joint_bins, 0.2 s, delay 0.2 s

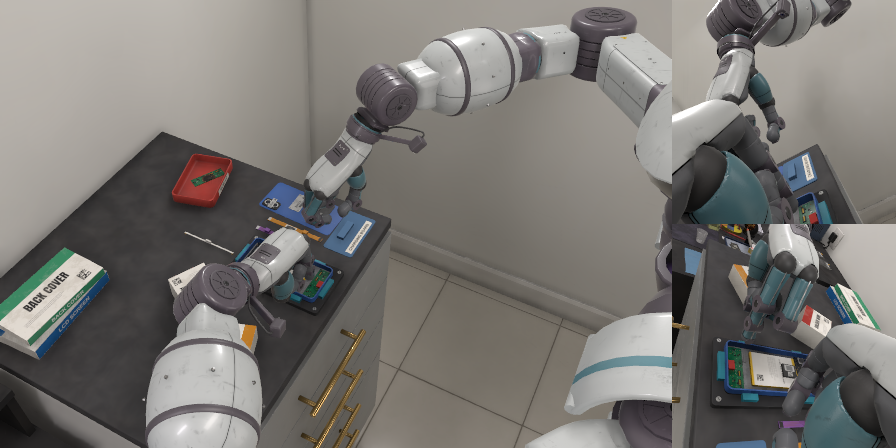R joints 91 60 -74 117 82 -55 -5, 637 -152 975, 0 0 -100, 50 86 0, 5, tips 25 40 133, 27 76 135, 9 54 93. L joints 88 46 -78 104 124 -42 -56, 621 -20 963, -8 -46 -89, -4 89 -45, 0, tips 30 -54 100, 26 -60 154, 8 -54 93. Torso joints 477. Base. Camera 218 628 1911, 32 -60 -73, -88 -47 0

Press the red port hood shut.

128 128 128 128 128 128 128 10 128 128 128 128 128 128 128 128 128 125 127 129 127 128 128 126 0 128 128 128 128 128 128 128 128 128 128 128 128 128
